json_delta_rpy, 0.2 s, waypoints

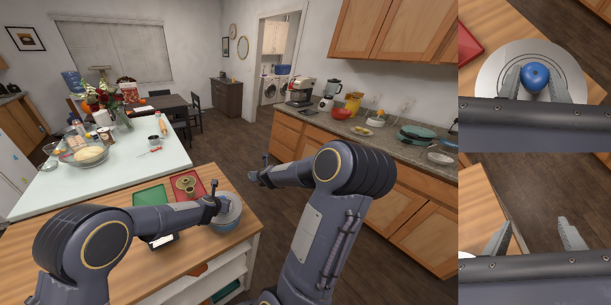R 507 -459 188, 70 -31 -64, -41 -91 0, 66. L 490 -253 138, 53 -55 -64, -73 -69 0, 38. Base. Camera 50 -45 727, 73 -40 -56, -49 -87 0

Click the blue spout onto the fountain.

{"right": {"position": {"x": 0.0, "y": 0.2, "z": 0.2}}, "left": {"position": {"x": 0.9, "y": 0.1, "z": -0.8}, "rotation": {"roll": 0.1, "pitch": 0.1, "yaw": 0.0}, "grip": 0.25}, "base": {"forward": 0.1, "left": 0.1, "turn_left": 0.0}}
